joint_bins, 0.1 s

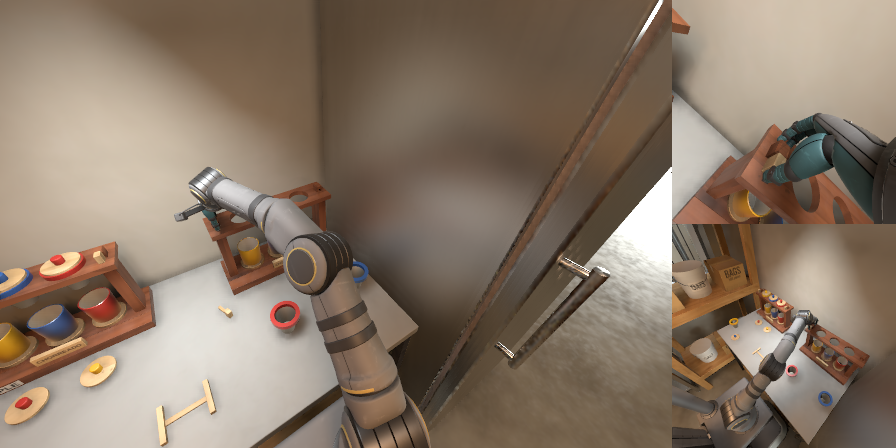R joints 12 46 41 54 133 -48 -151, 688 88 255, 11 0 -99, 99 -1 11, 40, tips 12 17 107, 20 69 107, 5 70 105. Torso joints 586. Base. Camera 12 112 710, 66 -42 -62, -54 -84 0

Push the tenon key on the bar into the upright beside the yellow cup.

128 127 127 130 127 130 129 76 128 130 127 128 126 127 128 126 127 128 128 128 128
